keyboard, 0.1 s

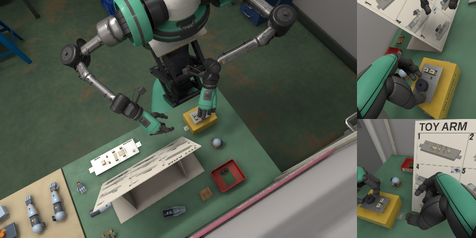R -96 917 388, 58 76 31, 48 0 -88, 26, tips 15 18 124, 15 76 125, 6 43 74, -10 40 66, -21 39 59. L 55 967 465, 1 100 0, 18 0 98, 33, tips 15 -23 124, 24 -71 126, 7 -70 126, -10 -40 66, -22 -39 60. Base. Camera 1070, -5 91 40, 100 6 0

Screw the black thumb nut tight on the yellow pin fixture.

R> x1 L> q11 x1
